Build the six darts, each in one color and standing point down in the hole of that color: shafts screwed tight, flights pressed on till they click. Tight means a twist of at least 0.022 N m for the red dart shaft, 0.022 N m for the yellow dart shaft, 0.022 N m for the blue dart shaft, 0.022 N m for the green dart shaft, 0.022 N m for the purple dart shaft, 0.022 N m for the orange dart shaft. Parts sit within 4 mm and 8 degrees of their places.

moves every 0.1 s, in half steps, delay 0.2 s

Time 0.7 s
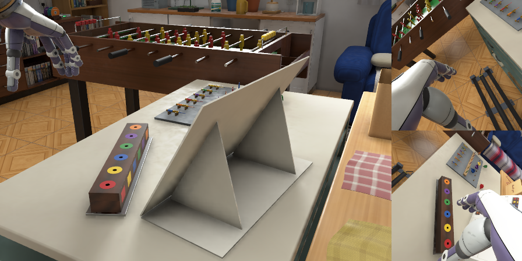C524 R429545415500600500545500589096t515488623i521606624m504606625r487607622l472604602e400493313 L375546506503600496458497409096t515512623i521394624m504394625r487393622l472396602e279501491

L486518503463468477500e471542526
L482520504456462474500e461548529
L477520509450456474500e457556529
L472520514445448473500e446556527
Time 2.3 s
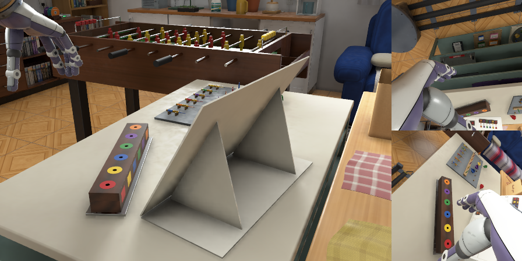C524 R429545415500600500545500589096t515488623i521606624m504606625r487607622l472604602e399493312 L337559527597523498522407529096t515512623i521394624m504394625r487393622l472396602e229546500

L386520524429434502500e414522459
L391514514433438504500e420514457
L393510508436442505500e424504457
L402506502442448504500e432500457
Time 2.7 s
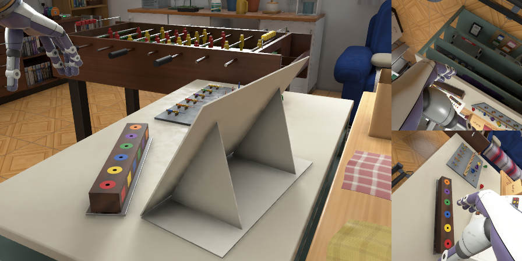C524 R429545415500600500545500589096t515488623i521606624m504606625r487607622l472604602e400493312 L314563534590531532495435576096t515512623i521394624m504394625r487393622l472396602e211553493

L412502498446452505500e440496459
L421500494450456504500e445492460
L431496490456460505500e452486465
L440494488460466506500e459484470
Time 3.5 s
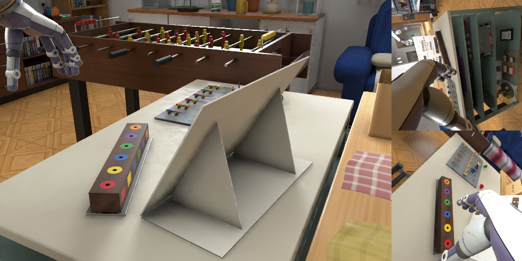C524 R429545415500600500545500589096t515488623i521606624m504606625r487607622l472604602e400493312 L281564532560565547445492583096t515512623i521394624m504394625r487393622l472396602e187550477

L485496495488490502500
L491498498
L498500498498498500500
hold
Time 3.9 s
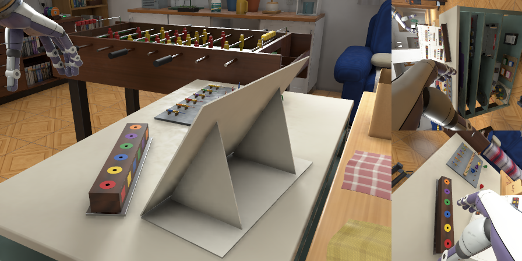C524 R429545415500600500545500589096t515488623i521606624m504606625r487607622l472604602e400493312 L276563531555571545437500578096t515512623i521394624m504394625r487393622l472396602e183547474

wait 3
R504504501500498502500
R509508502501494504500e514522497
R513514505503492505500e524540499
R516518509504488507500e531552502
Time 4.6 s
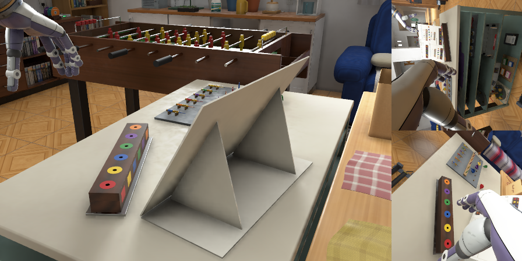C524 R429545415500600500545500589096t515488623i521606624m504606625r487607622l472604602e400493313 L276563530555571545437500578096t515512623i521394624m504394625r487393622l472396602e183547473

R519524512504482507500e538562508
R518532519504478509500e544570515
R514538530504472511500e550578526
R509542541504466511500e553580540
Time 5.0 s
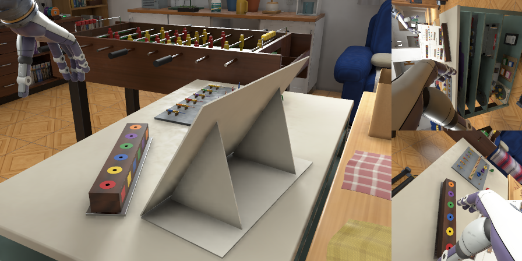C524 R432548417495600502537500593096t515488623i521606624m504606625r487607622l472604602e406503313 L276563530555571545437500578096t515512623i521394624m504394625r487393622l472396602e183547473

R501544553504462509500e554578552
R493544565504456507500e555576566
R485540575505450503500e552572583
R474538583504446501500e550566596
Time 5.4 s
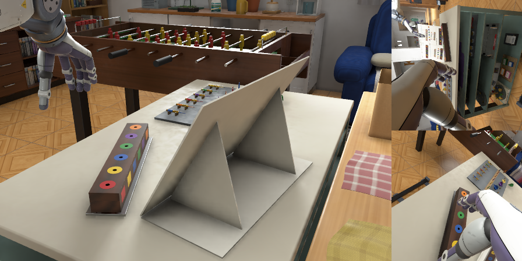C524 R434557425486599503515499599096t515488623i521606624m504606625r487607622l472604602e417520321 L276563530555571545437500578096t515512623i521394624m504394625r487393622l472396602e183547473

R467530587504444499500e542550604 Le498496498
R459520590505442497500e535534609
R454510591507440493500e527520613
R448508586506442491500e520510614
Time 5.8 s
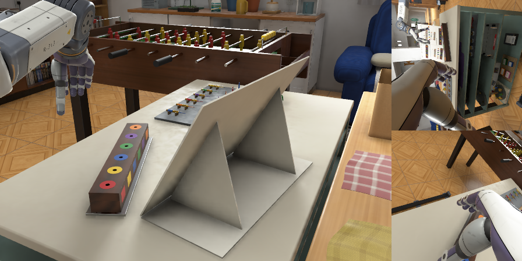C524 R429565441483599500477496597096t515488623i521606624m504606625r487607622l472604602e427533340 L276563531555571545437500578096t515512623i521394624m504394625r487393622l472396602e183546473

R451500580506446491500e512496606
R455494569504452489500e505486593
R457490560504456489500e500482588
R462490551504462489500e496482570
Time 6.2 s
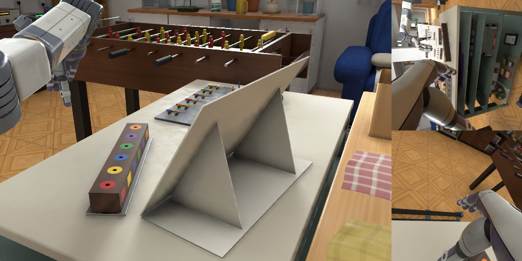C524 R419566459490599498439495579096t515488623i521606624m504606625r487607622l472604602e431535363 L276564531555571545437500578096t515512623i521394624m504394625r487393622l472396602e183547473

R470490541504470491500e496480558
R477490529503476493500
R485492517501484496500
R492498510 L500500500
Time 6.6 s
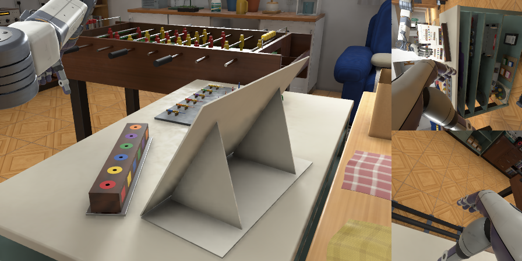C524 R411564470498600499419499559096t515488623i521606624m504606625r487607622l472604602e430531379 L276564531555571545437500578096t515512623i521394624m504394625r487393622l472396602e183547473

hold
R500500500502500500500
hold
hold
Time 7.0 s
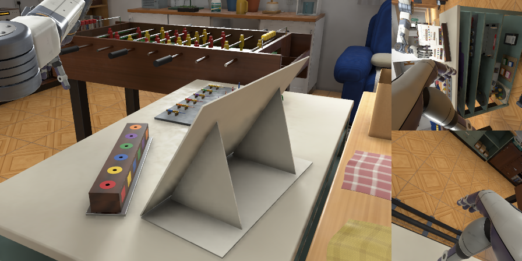C524 R409563472500600499415500553096t515488623i521606624m504606625r487607622l472604602e429530383 L276564531555571545437500578096t515512623i521394624m504394625r487393622l472396602e183547473

B501500498
B505500493
B512500485
B519500475
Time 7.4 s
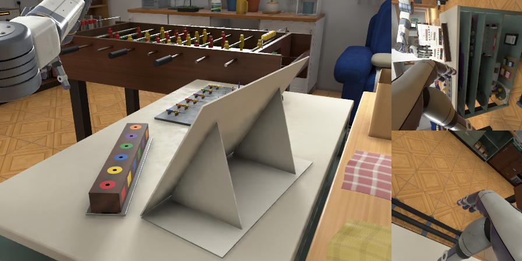C524 R409563472500600500415500553096t515488623i521606624m504606625r487607622l472604602e430531383 L276564531555571544437500578096t515512623i521394624m504394625r487393622l472396602e183547474

B526501466
B533501457
B540502449
B546505442
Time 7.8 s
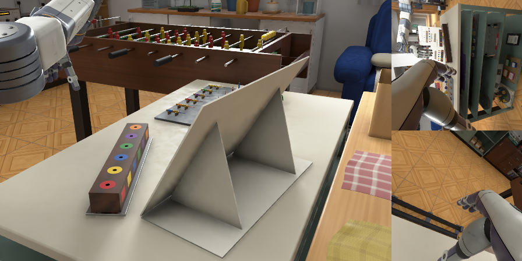C524 R418563470500600500419500558096t515488623i521606624m504606625r487607622l472604602e433531380 L289563537558571541442500582096t515512623i521394624m504394625r487393622l472396602e193547486

B552508436
B557510431
B562514425
B564519422
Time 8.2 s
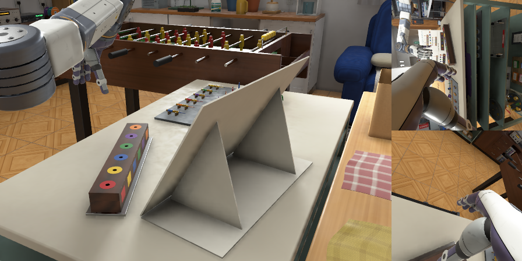C524 R439563465500600501429500571096t515488623i521606624m504606625r487607622l472604602e439531374 L323563552563571531456500590096t515512623i521394624m504394625r487393622l472396602e219547517

B566523419
B568528415
B567533414
B564536415
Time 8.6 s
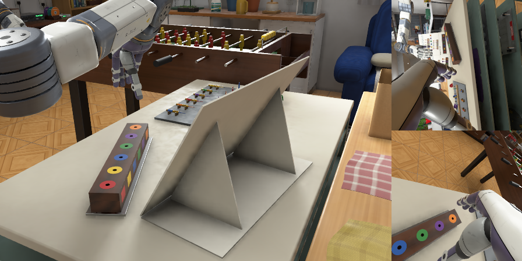C524 R460563458500600500444500583096t515488623i521606624m504606625r487607622l472604602e442531368 L363564566568571518474500597096t515512623i521394624m504394625r487393622l472396602e260547557

B563540415
B557543418
B553545420
B547544423
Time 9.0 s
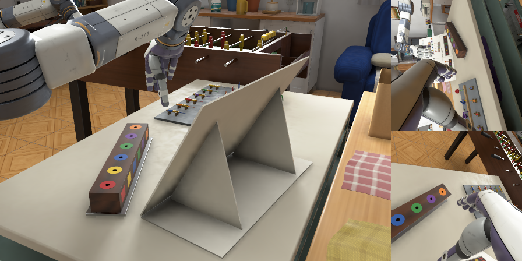C524 R481563446500600500469500595096t515488623i521606624m504606625r487607622l472604602e438531365 L417564577570571498502500600096t515512623i521394624m504394625r487393622l472396602e308547593

B541543428
B534541434
B529539440
B524535447
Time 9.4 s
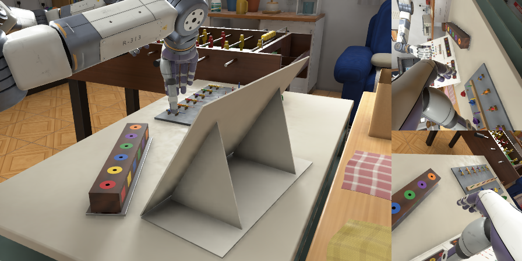C524 R488564437500600500491500600096t515488623i521606624m504606625r487607622l472604602e429531367 L455564578568571483524500597096t515512623i521394624m504394625r487393622l472396602e353547618

B518529456
B513524463
B510518471
B507512480
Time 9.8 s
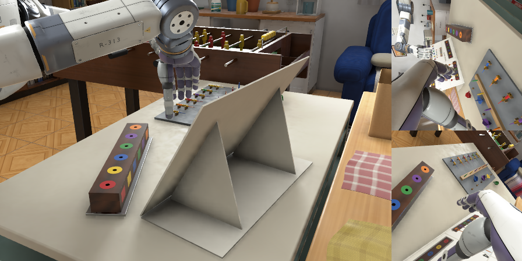C524 R488563430500600500507500600096t515488623i521606624m504606625r487607622l472604602e418531370 L477564575565571472539500592096t515512623i521394624m504394625r487393622l472396602e383547630

B503507490
hold
hold
hold
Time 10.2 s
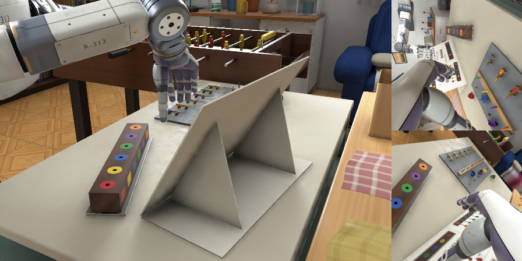C524 R487564427500600500513500599096t515488623i521606624m504606625r487607622l472604602e413531371 L485564572563571468545500589096t515512623i521394624m504394625r487393622l472396602e394547633

hold
hold
hold
hold
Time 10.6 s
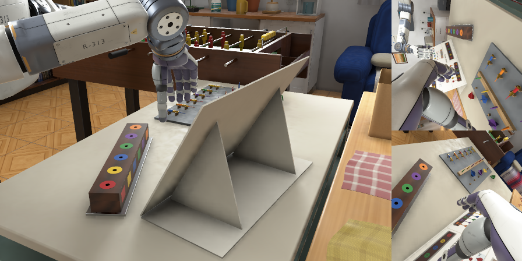C524 R487563427500600500513500599096t515488623i521606624m504606625r487607622l472604602e414531371 L485564572563571469545500590096t515512623i521394624m504394625r487393622l472396602e394547633

hold
hold
Rm500498500
Ri498500500m500481499r500489501l500498501
Ri496500500m500456485r500458494l502476507
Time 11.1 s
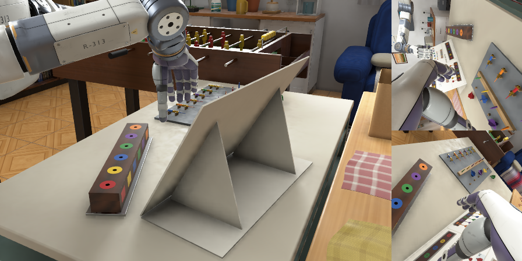C524 R487563427500600500513500599096t515488623i521606624m504606625r487607622l472604602e414531372 L485564572563571468545500590096t515512623i521394624m504394625r487393622l472396602e394547633

Ri495500500m502444462r502436467l506446496
Ri496500500m502457456r503447447l507438468
Rm502480467r502475452l504460454
Rl502487464
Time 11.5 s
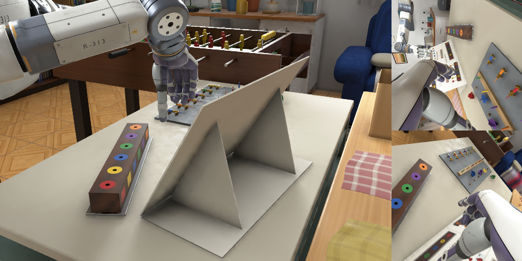C524 R487563427500600500513500599077t515488623i517605624m505554601r488552605l476565606e414531372 L485564572563571468545500590096t515512623i521394624m504394625r487393622l472396602e394547633

Rm500498493
Rm500500495r500500498
Rl501500498 Lm500502500
Li498500500m500519499r500511501l500502501
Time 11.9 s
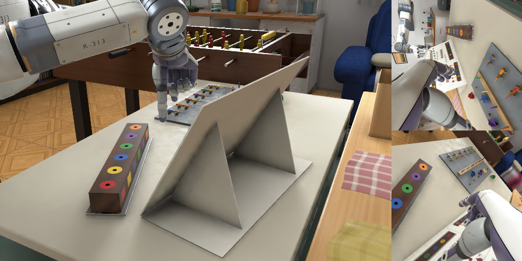C524 R487563427500600500513500599071t515488623i515605624m506543577r490540567l478539564e414531372 L485564572563571468545500590096t515512623i521394624m504394625r487393622l472396602e394547633

Rl500500498 Li496500500m500544485r500542494l502524507
Rl500500498 Li495500500m502556462r502564467l506554496
Li496500500m502543456r503553447l507562468
Rl500500498 Lm502520467r502525452l504540454
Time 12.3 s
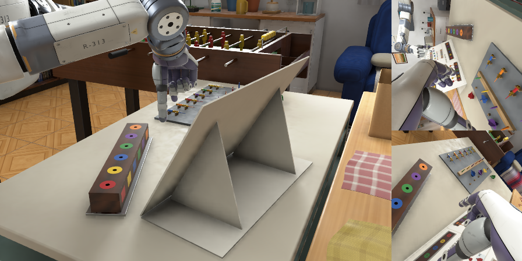C524 R487563427500600500513500599072t515488623i515605624m506543574r490540567l479539562e414531372 L485564572563571468545500590093t515512623i519394624m504414623r487408622l472401605e394547633

Lm501505486r501504475l502513464
Lm500501493
Rt500501501i500498501 Lt500499501i500502501m500500495r500500497l501500494
R499496496t500512501i500483501 L500508500t500488501i500517501r500500498
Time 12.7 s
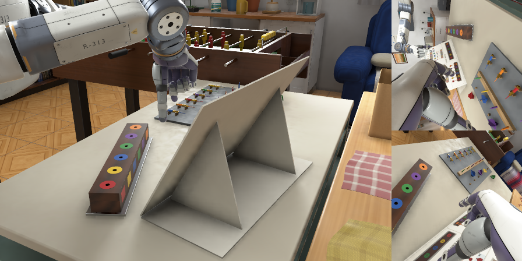C524 R487563427500600500513500599072t515488623i515605624m506543574r490540567l478539560e414531372 L485564572563571468545500590072t515512623i515395624m506457578r490460568l478461564e394547633

R496490491i500484501 L500518500i500516501l500500497
R489484476500502500500t500514501i500487500 L500538498t500486501i500513500
R481480457500504500500i500489500 L499560496i500511500
R470480435500506500500t500505498i500487500 L499582496t500495498i500513500
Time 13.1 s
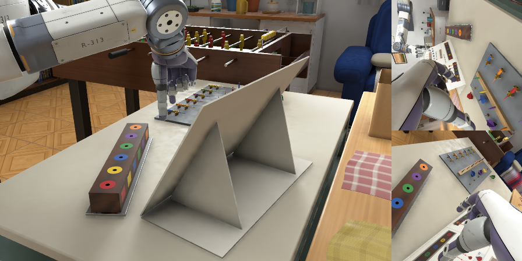C524 R486562425500600500513500599053t515498626i515590625m506543574r490540567l478539559e413530371 L485566572563571468545500589053t515502626i515410625m506457574r490460566l479461560e394547634

R465486419500508500500t500509499i500487500 L499596494500502500500t500491499i500513500
R461492410500508500500t500511500i500488500 L499598494t500489500i500512500
R459496408500508500500t500512500i500489500 L501588496t500488500i500512500
R458500407500508500500t500511500i500490500e440496476 L500568498t500489500i500510500
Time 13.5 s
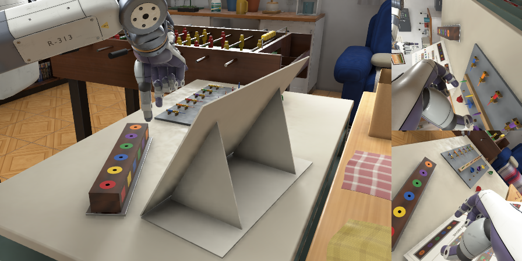C524 R480559411500600500518500598037t515508624i515576625m506543574r490540567l478539559e405530366 L485584571563571468545500589037t515492624i515424625m506457574r490460566l478461560e392551633

R458504407500508502500t500510500i500495500e443494479 L500546498t500490500i500505500
R459510408498508502500t500510500i500497500 L500522500t500490500i500503500
R461518410498508500500t500503500 L500510500t500497500
R465534419500506500500t500508498i501488497m500500499r500500498l501500499 Lt500492498i501512497m500500499r500499499l501500499
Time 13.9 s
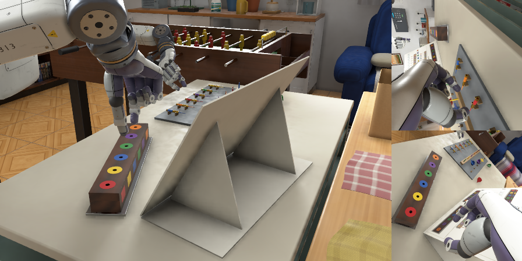C524 R471559392500600501524499597019t515521624i516566625m506543574r490540567l478539559e392529361 L485596571563571468545500589019t515479624i516434625m506457574r490460566l478461560e392555632

R469550431500506500500t500504500i500499500m500500501r500500499l501500500 Lt500496500i499500500m500500501r500499500l501500500
R477568450i499501500m500500501 Li499498500m500500501
R487582468t500499501i499504501r500500501 Lt500501501i499495501r500500501
R492586483500502500500t501509498i501491497m500500498r500501499l500500499 Lt500492498i501509498m500500498r500500499l500500499
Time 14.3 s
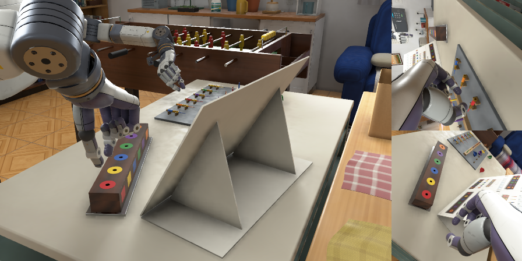C524 R464567376501600500528500596009t515528624i516561625m506543574r490540565l479539559e383531358 L485597571563571468545500589009t515472624i516440625m506457574r490459565l479461560e392556632

R496580491t500501500i500501500m500500499r500501500l500500501 Lt500499500i500499500m500500499r500501500l500500499
R497564496
R500544498i499507502m500500501r500500501l500500501 Lm500500501r500500501
R500522498 Ll500500501
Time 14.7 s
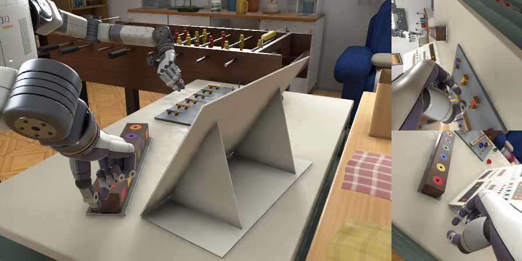C524 R463582373500600500529500596003t516533623i516558623m506543573r490540565l479539559e379534357 L485597571563571468545500589004t515468623i516442624m506457573r490460565l479461559e392556632

R500508500
R500502500
hold
hold
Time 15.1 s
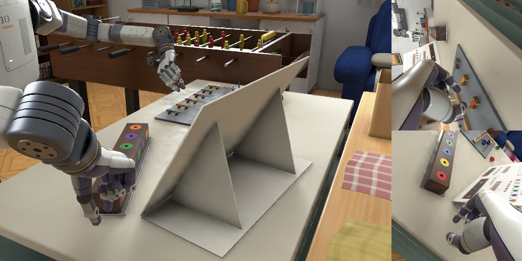C524 R463588372500600500529500596010t515529624i515564625m506543574r490540566l478539560e379535357 L485597571563571468545500589010t515471624i515436625m506457574r490460566l479461560e392556632

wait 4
L505506497
L511512496
L521520492
L527526492
L529530490500502500500
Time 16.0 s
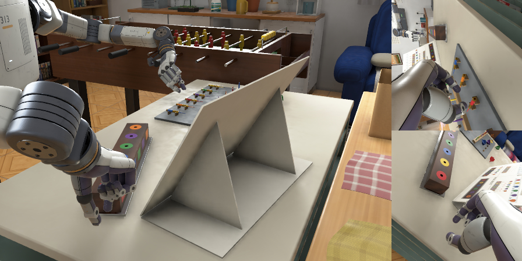C524 R463588372501600500529500596010t515529624i515564625m506543574r490540566l478539560e379535357 L486598570563571468545500589010t515471624i515436625m506457574r490460566l479461560e393557631

L525526491
L518522490
L515516493
L509510494
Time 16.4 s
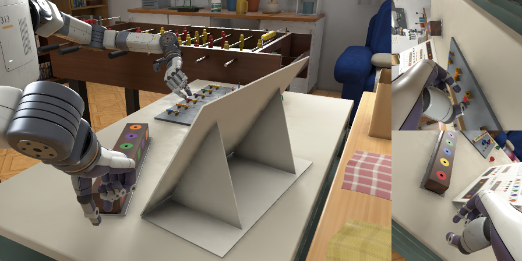C524 R463588372500600500529500596010t515529624i515564625m506543574r490540566l478539560e379535357 L491603568562571467546500589010t515471624i515436625m506457574r490460566l479461560e398563627

L506506499
hold
L500500500
hold
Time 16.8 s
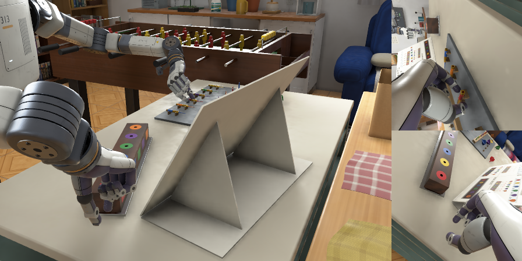C524 R463588372500600500529500596010t515529624i515564625m506543574r490540566l478539560e379535357 L493606567563571467546500589010t515471624i515436625m506457574r490460566l479461560e400565625

hold
Lt500495500i500504500
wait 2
Lt500496500i501504500
Lt500496500i501504500
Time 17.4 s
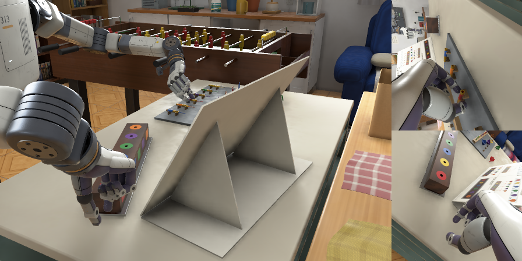C524 R463588372500600500529500596010t515529624i515564625m506543574r490540566l478539560e379535357 L493606567563571467546500589005t515467624i515438625m506457574r490460566l479461560e400565625

hold
Lt499500500i500504500
Lt500498499i500502499l500500499
Lt500496499i500503499m500500498r500500498l500499498
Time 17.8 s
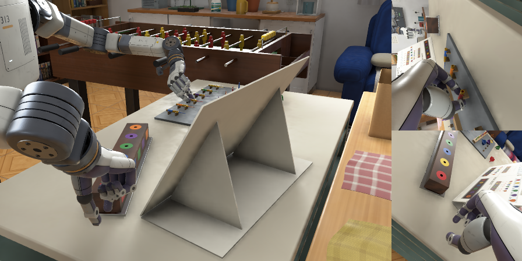C524 R463588372500600500529500596010t515529624i515564625m506543574r490540566l478539560e379535357 L493606567563571467546500589000t515464624i516442625m506457574r490460566l479461560e400565625

L500496500t501495499i501504499m500500497r500500497l501500497
L500490500l501500497
L500478500m500500497r500500497l501500498
L500470500m500500497l500499498
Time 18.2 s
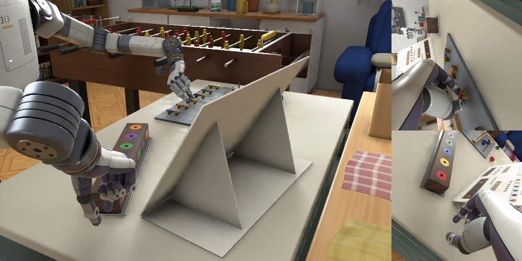C524 R463588372500600500529500596010t515529624i515564625m506543574r490540566l478539560e379535357 L493606567563571467546500589000t515463624i516443625m506456573r490460565l479461558e400565625

L500468500t500496499r500499498
L500472500
L500484500
hold
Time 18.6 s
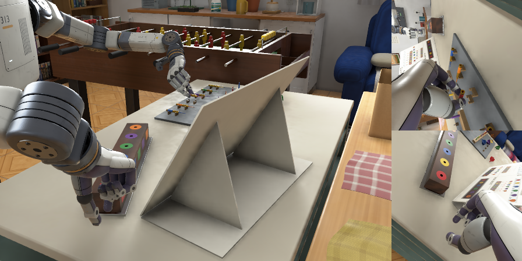C524 R463588372500600500529500596010t515529624i515564625m506543574r490540566l478539560e379535357 L493600567563571467546500589000t515463624i517443626m506456569r490460562l479460556e400563626

hold
hold
Le501484506
Le502468512
Le504464511
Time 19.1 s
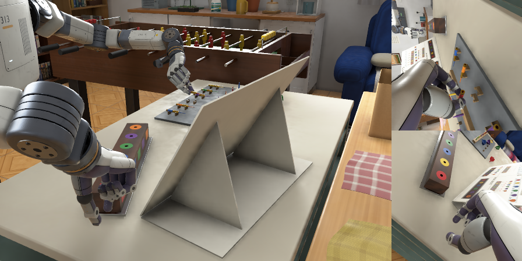C524 R463588372500600500529500596010t515529624i515564625m506543574r490540566l478539560e379535357 L493598567563571467546500589000t515463624i517443626m506456569r490459561l479460555e400562627

Le506466509
Le504464509
Le504464509
Le506468507
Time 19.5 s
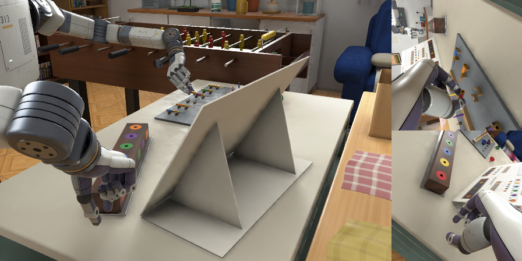C524 R463588372500600500529500596010t515529624i515564625m506543574r490540566l478539560e379534357 L493598567563571467546500589000t515463624i517443626m506456569r490459561l479460555e401555629

Le503472505
hold
hold
hold
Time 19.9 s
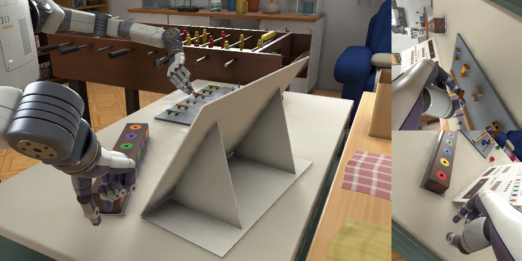C524 R463588372500600500529500596010t515529624i515564625m506543574r490540566l478539560e379535357 L493598567563571467546500589000t515463624i517443626m506456569r490459561l479460555e402549630

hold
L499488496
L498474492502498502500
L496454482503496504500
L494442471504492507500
